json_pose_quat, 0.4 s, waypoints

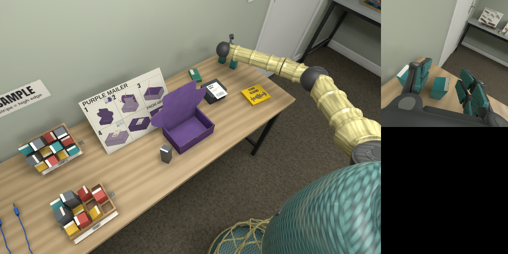R 875 -781 154, 12 -85 -51, -99 -15 0, 66. Base. Camera 303 332 1053, 35 -44 -83, -74 -67 4
{"arm": {"position": [0.875, -0.781, 0.154], "rotation": [0.324, 0.659, -0.567, 0.373], "gripper": 0.066}, "base": [0.000, 0.000, 0.000]}

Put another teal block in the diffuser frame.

{"arm": {"position": [0.874, -0.795, 0.130], "rotation": [0.322, 0.656, -0.573, 0.372]}}
